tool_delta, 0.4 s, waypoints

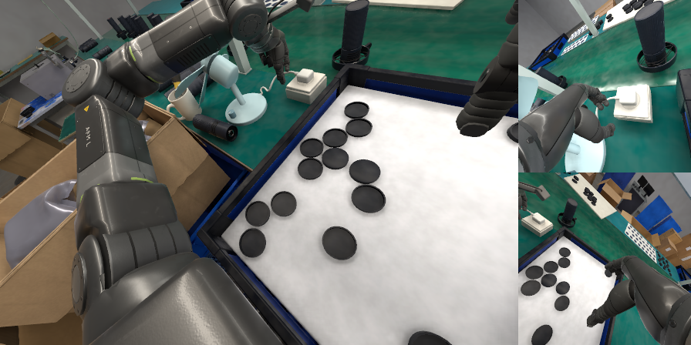R 138 96 120, 0 100 0, 67 0 74, 96, tips 15 -12 123, 21 106 124, 4 106 125, -13 107 122, -28 104 102. L -14 282 489, 6 100 2, -16 3 -99, 37, tips 16 -23 124, 23 -75 125, 7 -75 124, -10 -40 65, -21 -39 59. Camera 373, -24 82 52, 96 29 0

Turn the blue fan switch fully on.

R500500500500500500500 L465519502507491450506t499506501i500500501m500499500r500500502l500500501
